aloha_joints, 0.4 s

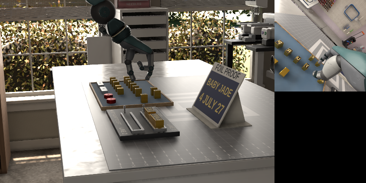R joints 90 72 82 -11 0, 75 -636 80, 0 0 -100, 0 -100 0, 17, tips 15 24 124, 16 69 125, 6 43 73. Torso joints 969. Base. Camera -1320 -357 348, 96 -18 -22, -19 -98 -2
[1.572, 1.259, 1.434, -0.196, -0.006, 0.18, 0.015, 0.024, 0.124, 0.016, 0.069, 0.125, 0.006, 0.043, 0.073, 0.969, 0.000, 0.000, 0.000]

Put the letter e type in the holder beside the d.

[1.572, 1.259, 1.434, -0.196, -0.006, 0.18, 0.015, 0.024, 0.124, 0.016, 0.069, 0.125, 0.007, 0.043, 0.074, 0.969, 0.031, 0.000, 0.000]
